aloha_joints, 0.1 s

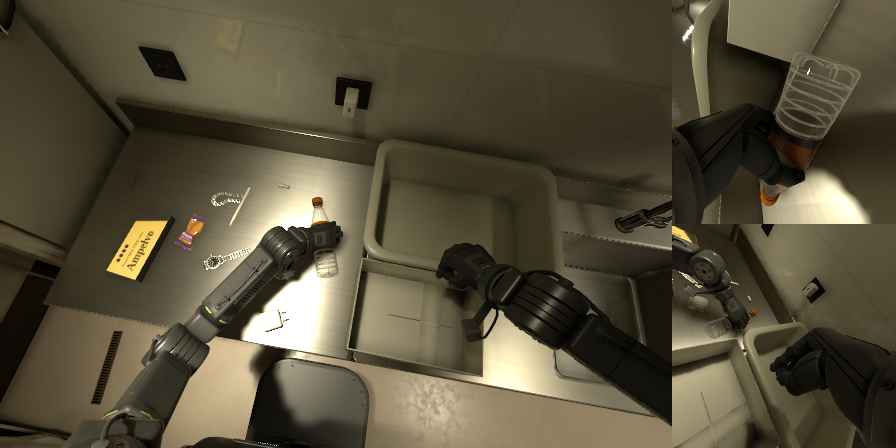R joints 129 72 -123 136 80 -54 38, 422 -200 1102, -1 0 -100, 87 50 0, 0, tips 14 40 99, 22 43 106, 4 32 100, -8 35 51, -18 34 46. L joints 22 16 -35 91 33 -55 -55, 551 48 833, 49 12 -87, -23 97 0, 51, tips 12 -7 104, 18 -71 105, 3 -70 105, -10 -68 102, -24 -67 92. Torso joints 776. Base. Camera 250 -1 1666, 38 2 -92, 16 -99 5
[0.385, 0.282, -0.610, 1.590, 0.583, -0.952, -0.955, 0.64, 0.012, -0.007, 0.104, 0.018, -0.071, 0.105, 0.003, -0.070, 0.105, -0.010, -0.068, 0.102, -0.024, -0.067, 0.092, 2.250, 1.258, -2.142, 2.368, 1.391, -0.950, 0.659, 0.00, 0.014, 0.040, 0.099, 0.022, 0.043, 0.106, 0.004, 0.032, 0.100, -0.008, 0.035, 0.051, -0.018, 0.034, 0.046, 0.776, 0.000, 0.000, 0.000]

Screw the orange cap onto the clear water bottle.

[0.385, 0.282, -0.610, 1.588, 0.584, -0.951, -0.956, 0.63, 0.012, -0.005, 0.104, 0.018, -0.072, 0.105, 0.003, -0.071, 0.105, -0.010, -0.069, 0.102, -0.023, -0.068, 0.092, 2.251, 1.256, -2.141, 2.368, 1.391, -0.950, 0.661, 0.00, 0.010, 0.036, 0.101, 0.022, 0.042, 0.106, 0.004, 0.040, 0.105, -0.008, 0.035, 0.050, -0.018, 0.034, 0.046, 0.776, 0.000, 0.000, 0.000]
